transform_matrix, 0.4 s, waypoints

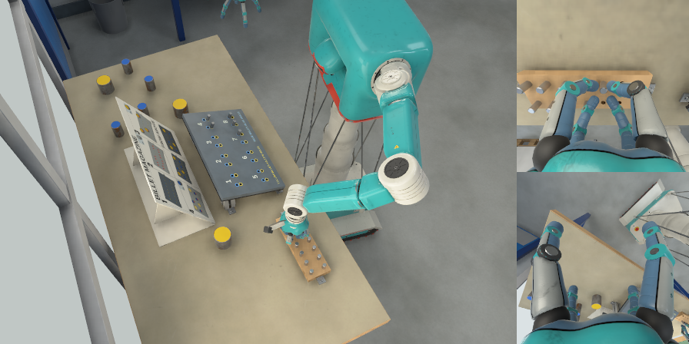R 322 -399 215, 0 0 -100, 0 100 0, 126, tips 0 -73 123, 72 0 123, 0 72 123, -72 0 123. L 373 471 54, 0 0 -100, 82 -57 0, 21, tips 0 17 123, 17 0 123, 0 -17 123, -17 0 123. Base. Camera 625 998 1303, -14 -52 -84, -97 26 0
right matrix: -1.000 0.000 -0.001 0.322 0.000 1.000 0.000 -0.399 0.001 0.000 -1.000 0.215; gripper: 0.126; thumb: 0.000 -0.073 0.123; index: 0.072 0.000 0.123; middle: 0.000 0.072 0.123; ring: -0.072 0.000 0.123
left matrix: 0.573 0.820 0.000 0.373 0.820 -0.573 -0.003 0.471 -0.003 0.001 -1.000 0.054; gripper: 0.021; thumb: 0.000 0.017 0.123; index: 0.017 0.000 0.123; middle: 0.000 -0.017 0.123; ring: -0.017 0.000 0.123
base: 0.000 0.000 0.000

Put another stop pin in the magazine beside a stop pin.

left matrix: 0.574 0.819 0.000 0.372 0.819 -0.574 -0.003 0.470 -0.003 0.002 -1.000 0.042; gripper: 0.006; thumb: 0.000 0.010 0.123; index: 0.009 0.000 0.123; middle: 0.000 -0.009 0.123; ring: -0.009 0.000 0.123
